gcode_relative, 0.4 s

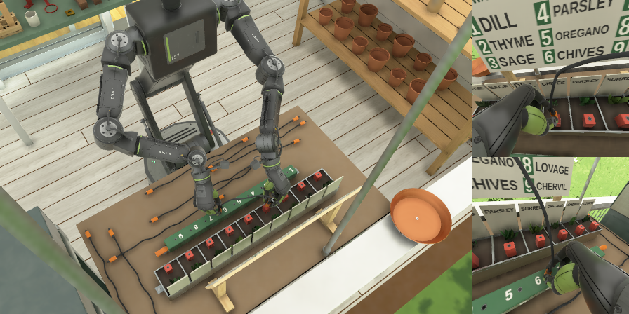R 613 -183 868, 27 34 -90, 71 -70 -5, 0, tips 15 36 123, 16 57 125, 7 44 67, -10 40 59, -21 40 54. L 701 -32 913, 8 -42 -90, -93 -35 8, 0, tips 15 -37 124, 16 -59 125, 6 -45 67, -10 -40 59, -21 -40 53. Base. Camera 1137 -503 2206, -43 31 -85, 55 83 3

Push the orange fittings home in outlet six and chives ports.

T1 G91 G1 X-1.1 Y1.1 Z-1.9 A-1.7 B-1.4 C0.0 S0.0
T1 M100 (middle) 0.1 0.6 -3.0
T1 M100 (ring) 0.1 1.3 -2.2
T1 M100 (little) -0.5 0.6 -2.0
T2 G91 G1 X-2.7 Y-0.7 Z-1.2 A1.3 B-3.3 C-0.1 S0.6
T2 M100 (thumb) 2.4 -15.7 -10.9
T2 M100 (index) 4.1 14.8 -11.4
T2 M100 (middle) 0.1 -0.3 -3.9
T2 M100 (ring) -0.9 -1.5 -1.9
T2 M100 (little) -0.3 -0.8 -1.2
